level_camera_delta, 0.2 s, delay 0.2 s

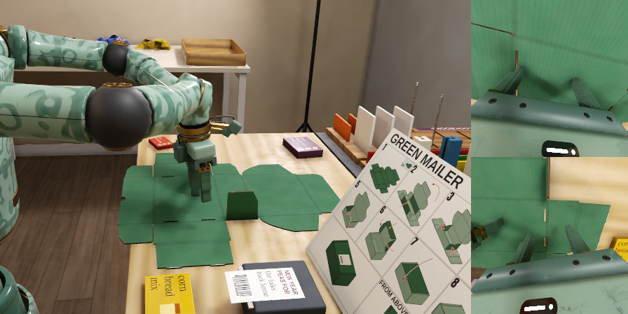R -56 454 894, 10 99 2, 41 -2 -91, 61. L -84 527 1076, 1 100 0, 16 0 -99, 94. Base. Camera 542, 2 39 92, 100 -4 0

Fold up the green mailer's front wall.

R404494493490421472532 L499515501501500501501 B500500500
